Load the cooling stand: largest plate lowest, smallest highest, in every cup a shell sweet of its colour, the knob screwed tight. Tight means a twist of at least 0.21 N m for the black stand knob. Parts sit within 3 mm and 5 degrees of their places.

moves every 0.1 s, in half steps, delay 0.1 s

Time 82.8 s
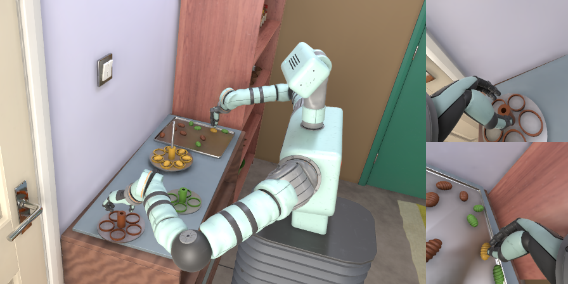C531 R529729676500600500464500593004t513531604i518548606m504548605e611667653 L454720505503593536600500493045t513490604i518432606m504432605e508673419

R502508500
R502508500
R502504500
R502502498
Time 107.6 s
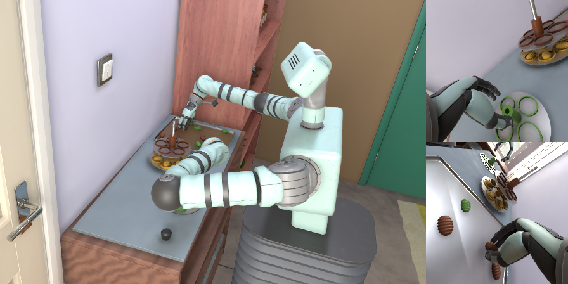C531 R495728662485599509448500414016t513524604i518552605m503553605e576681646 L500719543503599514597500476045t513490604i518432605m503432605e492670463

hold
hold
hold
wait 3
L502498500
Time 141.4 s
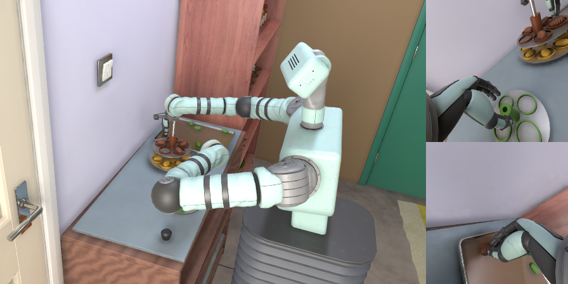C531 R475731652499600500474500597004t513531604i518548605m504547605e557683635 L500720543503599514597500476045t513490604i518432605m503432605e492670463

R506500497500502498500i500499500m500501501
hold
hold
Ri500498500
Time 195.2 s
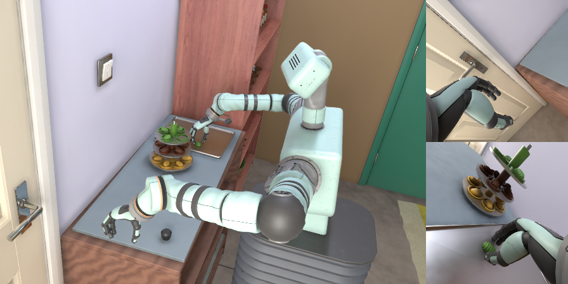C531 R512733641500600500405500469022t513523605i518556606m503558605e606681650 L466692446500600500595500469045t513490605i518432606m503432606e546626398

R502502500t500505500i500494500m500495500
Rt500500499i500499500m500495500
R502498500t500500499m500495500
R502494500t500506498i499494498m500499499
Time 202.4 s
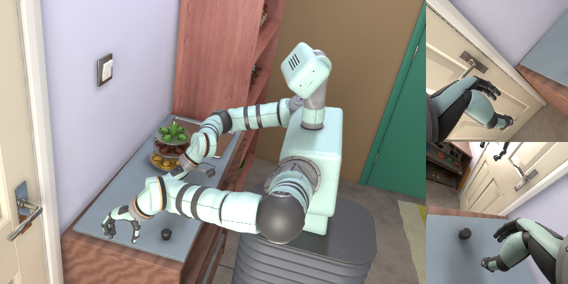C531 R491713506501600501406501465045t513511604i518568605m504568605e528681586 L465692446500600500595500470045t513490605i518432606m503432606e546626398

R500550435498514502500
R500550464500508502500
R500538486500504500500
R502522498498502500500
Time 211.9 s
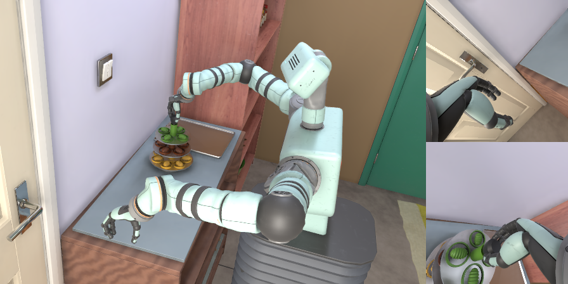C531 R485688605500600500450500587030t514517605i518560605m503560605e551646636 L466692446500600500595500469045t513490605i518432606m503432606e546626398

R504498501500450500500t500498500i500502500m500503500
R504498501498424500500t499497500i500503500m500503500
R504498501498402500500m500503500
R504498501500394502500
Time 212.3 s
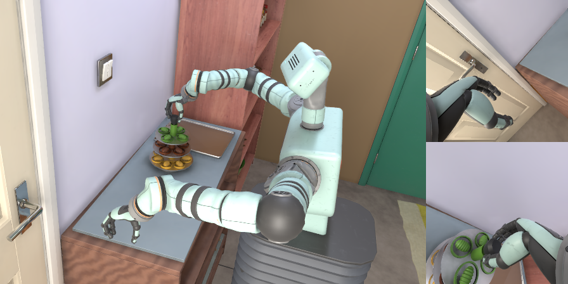C531 R485688605501600500417501556035t514515605i518563605m503563605e557655642 L465692446500600500595500469045t513490605i518432606m503432606e546626398

R504496501500392502500
R504496499498392500500
R502496500498392500500
R502496502498392502500t499500500e490536489
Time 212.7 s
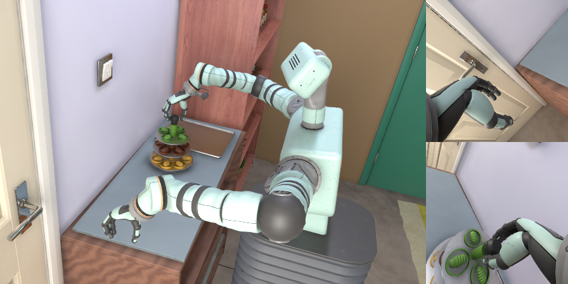C531 R485688605501600501402501478037t513514605i518564605m503564605e568664647 L466692446500600500595500469045t513490605i518432606m503432606e546626398

R502496502498392502500
R502498500498392500500
R502496500498392502500
R504496499500392502500
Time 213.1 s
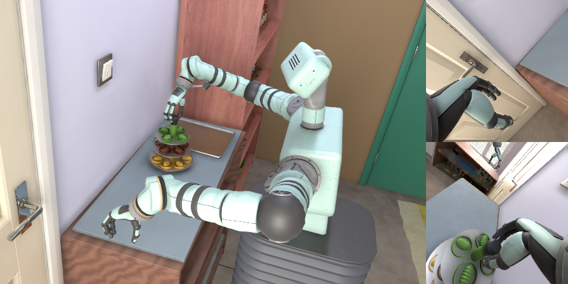C531 R485688605501600500449500414038t512514605i518564605m503564605e563669643 L466692446500600500595500469045t513490605i518432606m503432606e546626398

R504496499500396502500
R502496500500420502500
R502496500502448502500
R504496501502474500500
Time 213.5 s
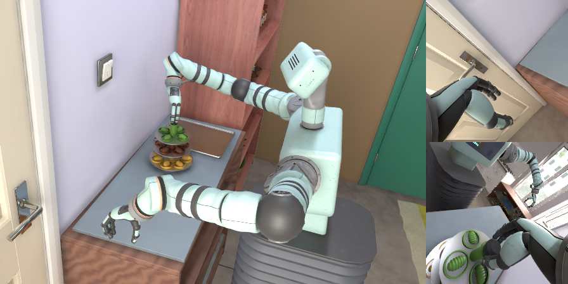C531 R485688605500600500517500402038t512514605i518564605m503564605e548664634 L465692446500600500595500469045t513490605i518432606m503432606e546626398

hold
hold
hold
R502498500t500504500i500497500m500497500
R502500500500502500500t500506500i500495500m500495500
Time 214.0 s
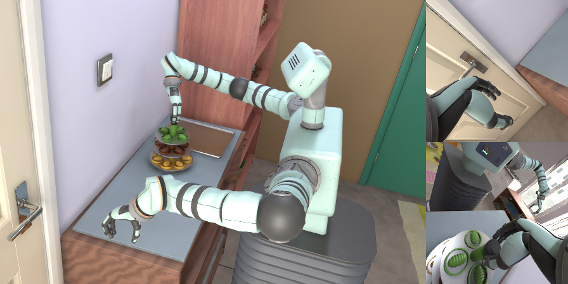C531 R486688605500600500521500402038t512514605i518564605m503564605e547663633 L466692446500600500595500469045t513490605i518432606m503432606e546626398

R502500500500508500500t500506500i500495500m500495500
R502498500500518500500t500501500i500495500m500495500
R502496500500532500500i500499500m500495500
R504498499500548500500m500494500
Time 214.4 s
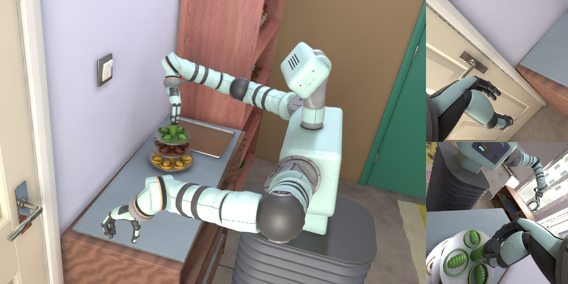C531 R485688605500600500511500401030t512517605i518559606m503559606e550665635 L466692446500600500595500469045t513490605i518432606m503432606e546626398

R504498501500572500500t501506499i500498499m500499499e545530529
R502498502500594500500t501511498i500495499m500499499
R502498502500606500500
R502498502500608500500t501509498m500498499
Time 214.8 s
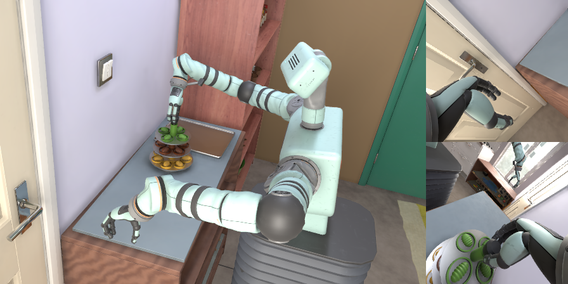C531 R485688605500600501463501407029t512517605i518559605m503558606e558669641 L465692446500600500595500469045t513490605i518432606m503432606e546626398

R502498500500606500500i499495499m500497499e544490525
R502500500500606500500t501507499i499494499
R502500500500608500500
R502500500500608500500e483470497
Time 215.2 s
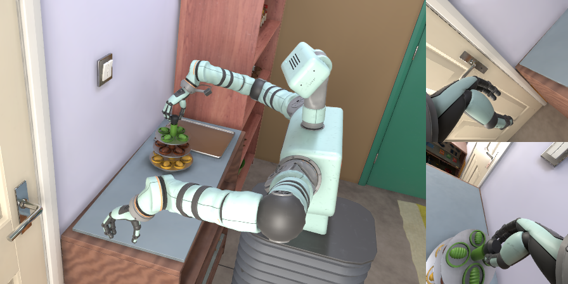C531 R485688605501600501407501463028t512518604i518559605m503559605e568666647 L466692446500600500595500470045t513490605i518432606m503432606e546626398

R502500502500608500500
R502500502502608500500
R502500502502608500500
R502498502502604500500
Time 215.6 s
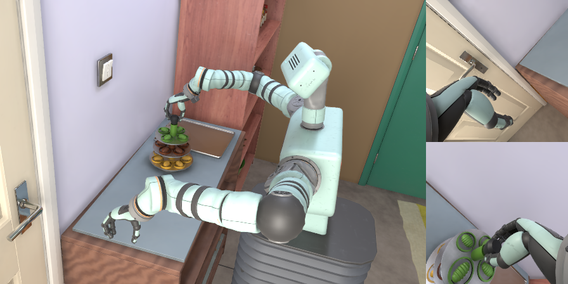C531 R485688605500600499409501542028t512519604i518559605m503559605e562658644 L466692446500600500595500470045t513490605i518432606m503432606e546626398

R503498504502582500500
R503498504502556500500
R502498502502530500500
hold
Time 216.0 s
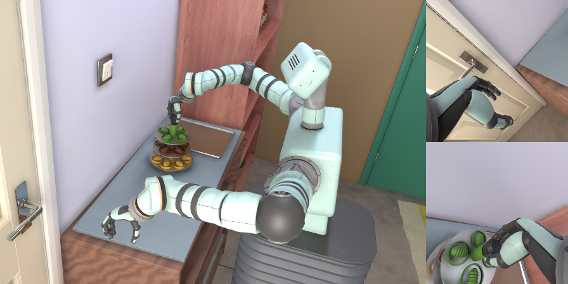C531 R485688605499600500450500586028t512518605i518559605m503558605e551647637 L465692446500600500595500469045t513490605i518432606m503432606e546626398

hold
R504498501
Rt501506499i500496499m500498499
Rt500502500i500499500m500499500
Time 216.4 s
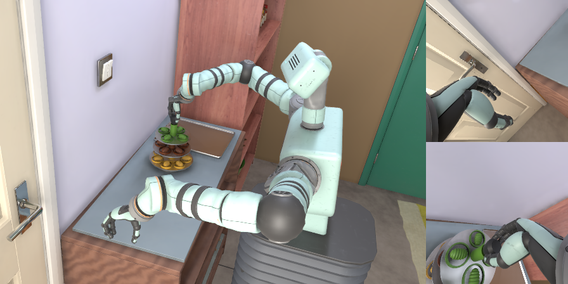C531 R485688605499600500453499588028t512518605i518559605m503558605e550646636 L466692446500600500595500469045t513490605i518432606m503432606e546626398

R504496501t500499500i500501500m500501500
R502496502500494500500t500499500i500501500m500501500
R502498502500486500500t500498500i500502500m500502500
R502498502500470500500t500497500i500502500m500503500e514536514
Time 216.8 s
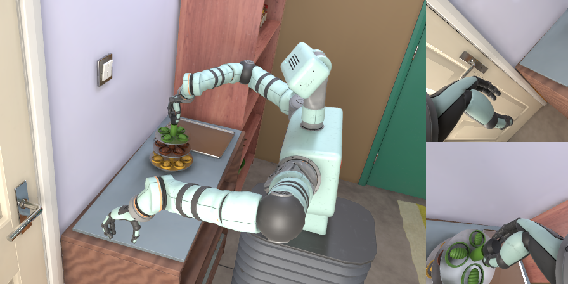C531 R485688605500600500450500587031t512516605i518560606m503559605e551646636 L465692446500600500595500469045t513490605i518432606m503432606e546626398

R502498502500450500500t500496500i500504500m500504500
R502498502498424500500t500498500m500504500
R502498502498402500500
R504496501498394500500t500501500
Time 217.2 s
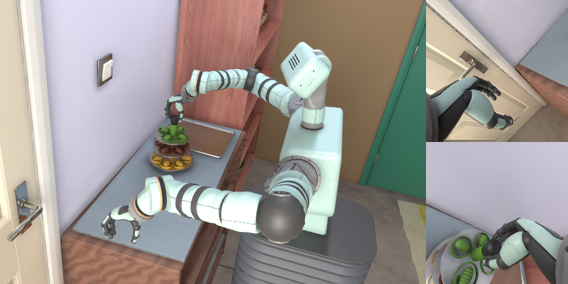C531 R485688605501600500417501556038t512514605i518564606m503564605e557655641 L465692446500600500595500469045t513490605i518432606m503432606e546626398

R504496501498392502500
R502496500498392502500
R502496500498392502500
R502496500498392502500
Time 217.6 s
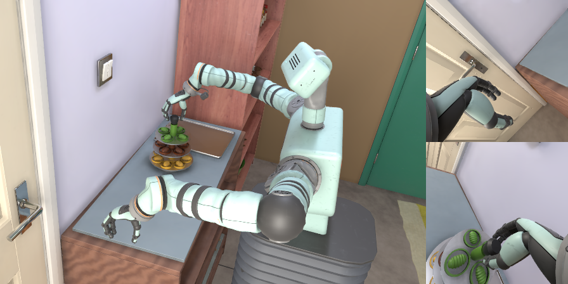C531 R485688605501600500405501468038t512514605i518564606m503565605e568666647 L466692446500600500595500469045t513490605i518432606m503432606e546626398

R502496500498392502500e468526479
R502496502500392502500
R502496502500392502500
R504498499500392502500
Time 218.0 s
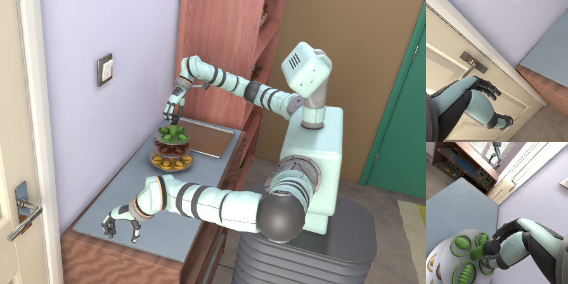C531 R485688605500600500458500409037t512514605i518564606m503565605e559669641 L466692446500600500595500469045t513490605i518432606m503432606e546626398

R504496497500396502500
R502496500500420500500
R502496500502448500500
R504496501502474502500
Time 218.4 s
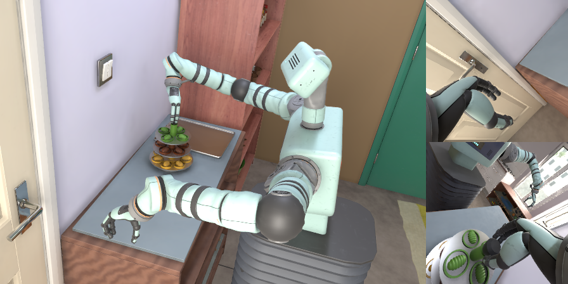C531 R485688605500600499514499401037t512514605i518564606m503565605e549665634 L465692446500600500595500469045t513490605i518432606m503432606e546626398

R504496501
hold
hold
Rt500504500i500497500m501497500
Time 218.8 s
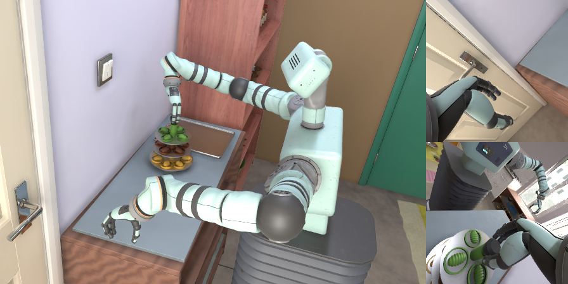C531 R485688605500600500521500402037t512514605i518564606m503565605e547663633 L466692446500600500595500469045t513490605i518432606m503432606e546626398

R502500500500502500500t500506500i500494500m501495500
R502500500500508500500m500495500
R502498502500516500500t500506500i500494500m500495500
R504496501500532500500t500500499i500499500m500495500
R504498499500548498500t501502500i499497500m500499500
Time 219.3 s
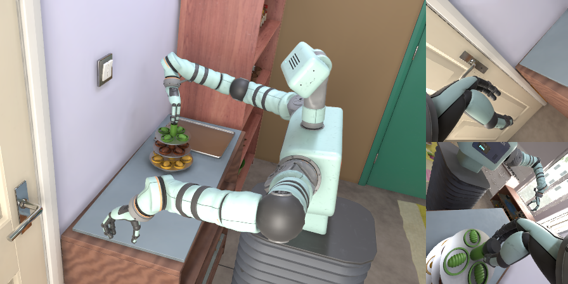C531 R485688605500600500514500401029t512518605i518560606m503560606e548664634 L466692446500600500595500469045t513490605i518432606m503432606e546626398

R504498499500572498500t501507499i499495499m500499499e543530530
R502498502500596500500t502510498i499494498m500499499
R502498502500606500500
R502498500500606500500t502510498i500494498m500497499
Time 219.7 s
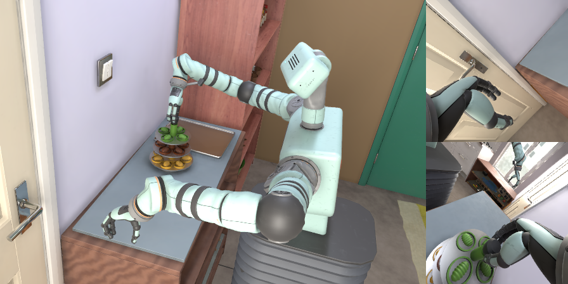C531 R485689605501600501462501407028t512518605i518559606m503559605e558669641 L465692446500600500595500469045t513490605i518432606m503432606e546626398

R502498500500606500500i500493499e544488525
R502498500500606500500t501509498
R500498500500606500500
R500500500500606500500e483472497
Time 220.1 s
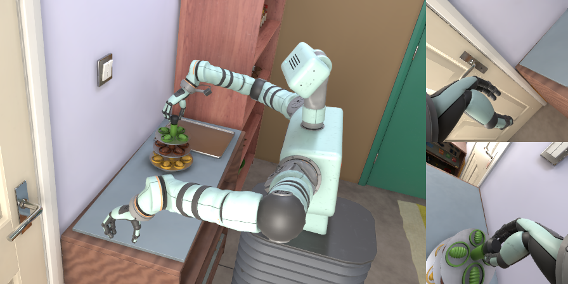C531 R485689605501600501407501463028t512519605i518560606m503559605e568666647 L466692446500600500595500470045t513490605i518432606m503432606e546626398

R500500500500608500500
R500498500500608500500
R500498502502608500500
R500498502502604500500
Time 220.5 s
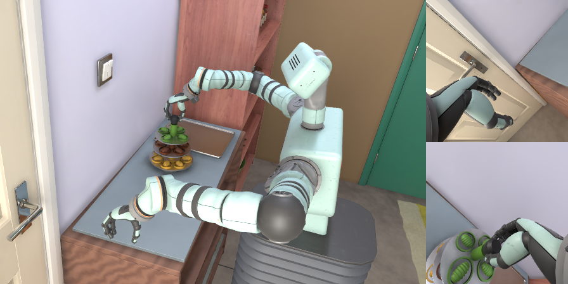C531 R485689605500600499414501551028t512518604i518559606m503558605e558655642 L466692446500600500595500470045t513490605i518432606m503432606e546626398

R500498502502582500500
R500498502502556500500
R502498502500528498500
R503498504500510498500
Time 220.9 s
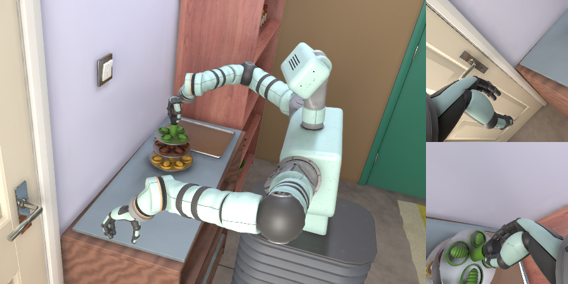C531 R485688605499600501452499588028t511518604i518558605m503558605e551646636 L466692446500600500595500469045t513490605i518432606m503432606e546626398

hold
hold
Rt502508499i500497499m500499500
R502496502t501503500i500499500m500499500
R502496502500494498500t500499500i500501500m500501500
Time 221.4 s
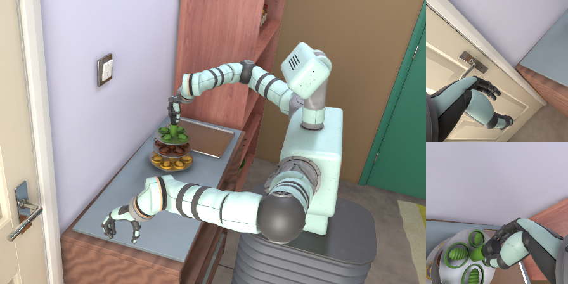C531 R485688605500600501454499589028t511517604i518558605m503558605e550646636 L466692446500600500595500469045t513490605i518432606m503432606e546626398

R502496502500484500500t500499500i500501500m500501500e505522505
R502498500498468500500t500498500i500502500m500502500
R502500500498450500500t500498500i500503500m500503500
R504500501498424500500t500497500i500504500m500504500
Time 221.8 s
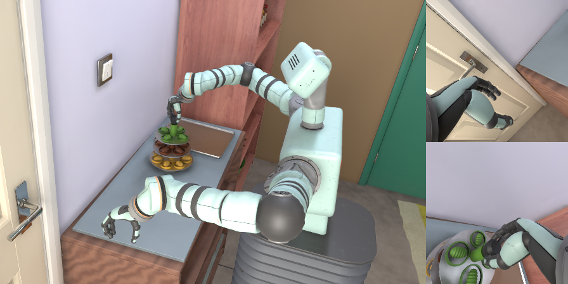C531 R484688605500600500443500582031t511515605i518559605m503559605e552650638 L465692446500600500595500469045t513490605i518432606m503432606e546626398

R504498501498404500500t500498500i500504500m500504500
R504496501500394500500t501500500
R504496499500392502500
R502496500498392502500
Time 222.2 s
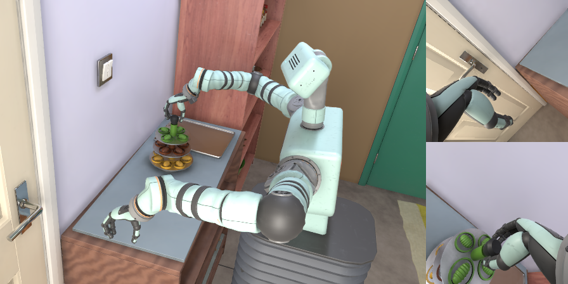C531 R485688605501600501402501519038t511513605i518564606m503563605e566663646 L466692446500600500595500469045t513490605i518432606m503432606e546626398

R502496500496392501500t501501500i499500500
R502496500496392501500e490532489
R502496502498392502500
R502498502500392502500
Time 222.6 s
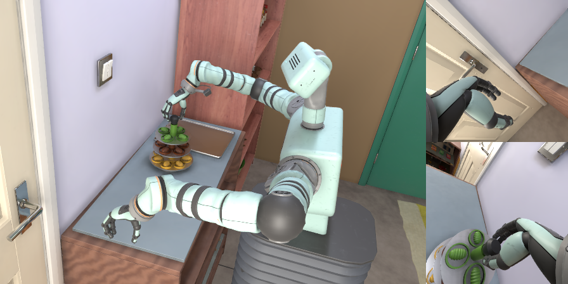C531 R485688605501600500413501450037t512514605i518564606m503564605e567668646 L466692446500600500595500469045t513490605i518432606m503432606e546626398

R502496500500392502500
R504496499500392502500
R504496499500398502500
R502496500500420502500
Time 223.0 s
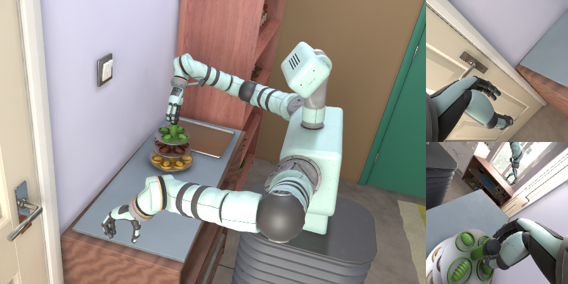C531 R485689605500600500487500401037t512514605i517564606m503564605e552666637 L465692446500600500595500469045t513490605i518432606m503432606e546626398

R502496500500448500500
R504496499502474500500
R504496501
hold
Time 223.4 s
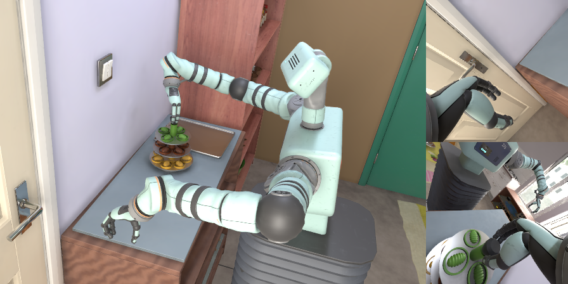C531 R485688605500600500520500402037t512514605i517564606m503564605e547663633 L465692446500600500595500469045t513490605i518432606m503432606e546626398

hold
R502500500t500503500i500496500m500497500
R502500500500502500500t500505500i500494500m500495500
R502498500500508500500t500505500
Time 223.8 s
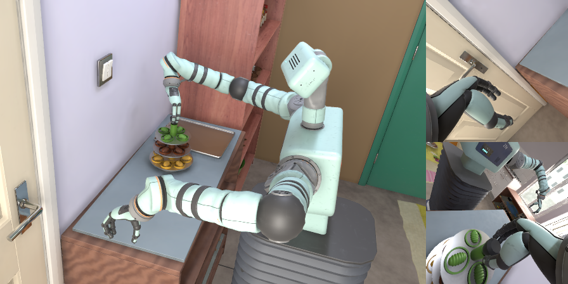C531 R485689605500600500520500402034t513515605i517562606m503562605e547663633 L466692446500600500595500470045t513490605i518432606m503432606e546626398

R504498501500516500500t500505500m500495500
R504498501500532500500t500499500i500499500m500495500
R504498499500548500500t501502500i500497500m501500500e527526520
R504498501500572500500t501506499i500495499m500499500
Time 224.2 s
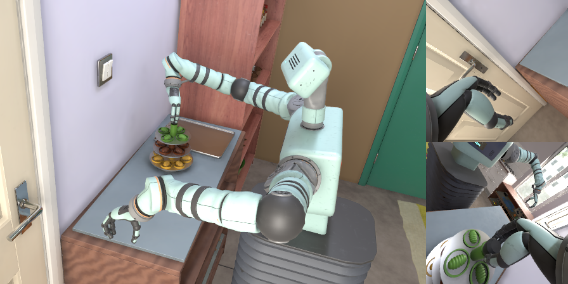C531 R485689605500600501507501400029t512517605i518560606m503558606e550665635 L465692446500600500595500469045t513490605i518432606m503432606e546626398

R502498502500596498500t502509498i500494498m500499499
R502498502500606500500
R502498502500606500500t502509499i500494499m500497499e558504532
R502498500500606500500t501508499
